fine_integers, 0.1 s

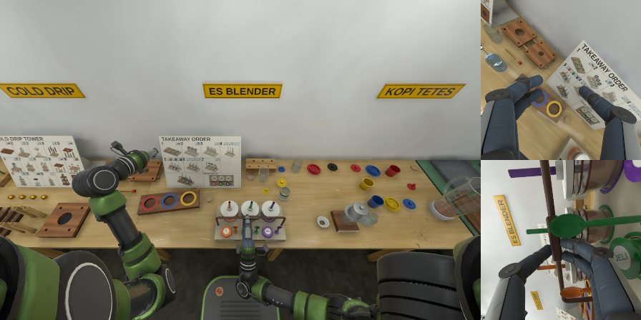R 380 -30 127, 100 0 -2, -2 1 -100, 10, tips 0 -20 145, 12 7 144, -12 7 144. L 524 364 365, 63 25 -74, 59 -77 25, 55, tips 0 37 145, 12 -35 147, -12 -35 147. Base. Head 0 52. Camera 105 0 896, 62 0 -78, 0 -100 0
37991,-3007,12668,-12166,12251,-11970,997,0,-2002,14550,1151,701,14445,-1152,710,14416,52357,36413,36456,27197,10740,11400,5485,0,3654,14502,1152,-3534,14682,-1151,-3549,14663,0,0,0,-11,9005

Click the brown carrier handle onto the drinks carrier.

37928,-3094,11337,-12381,12336,-11922,0,0,1228,12970,1151,-787,13651,-1152,-837,13579,52396,36430,36452,27215,10741,11383,5538,0,3671,14503,1151,-3569,14687,-1151,-3584,14667,0,19,2,-9,9007
